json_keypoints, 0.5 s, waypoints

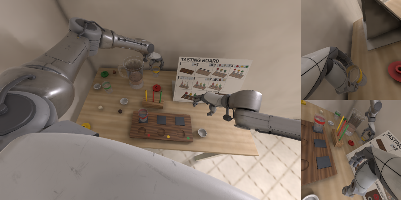R 506 -137 134, -1 0 -100, 50 87 -1, 69, tips 12 8 134, 26 93 136, 7 93 135, -11 44 71. L 769 223 82, 0 1 -100, -64 76 1, 48, tips 13 -18 134, 25 -83 135, 7 -82 135, -11 -43 68. Base. Head 21 58. Camera 122 24 725, 49 19 -85, 35 -94 0
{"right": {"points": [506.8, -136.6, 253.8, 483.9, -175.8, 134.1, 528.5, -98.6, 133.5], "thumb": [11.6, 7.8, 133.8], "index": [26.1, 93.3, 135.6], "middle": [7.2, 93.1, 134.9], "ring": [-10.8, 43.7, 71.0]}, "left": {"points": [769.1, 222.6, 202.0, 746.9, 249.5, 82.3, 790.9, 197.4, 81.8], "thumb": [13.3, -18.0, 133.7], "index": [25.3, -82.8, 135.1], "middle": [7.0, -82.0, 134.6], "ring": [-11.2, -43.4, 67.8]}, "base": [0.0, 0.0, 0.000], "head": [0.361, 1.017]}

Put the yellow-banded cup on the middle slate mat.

{"right": {"points": [505.8, -136.5, 254.1, 482.8, -175.9, 134.4, 527.7, -98.2, 133.8], "thumb": [11.4, 7.6, 133.9], "index": [26.1, 93.4, 135.6], "middle": [7.2, 93.2, 135.0], "ring": [-10.8, 44.1, 70.5]}, "left": {"points": [725.9, 192.2, 289.3, 710.3, 214.5, 169.5, 741.5, 171.3, 169.2], "thumb": [13.3, -29.1, 132.8], "index": [24.7, -75.1, 134.5], "middle": [7.0, -75.4, 134.0], "ring": [-11.2, -44.9, 61.7]}, "base": [0.2, -0.1, 0.000], "head": [0.359, 1.015]}
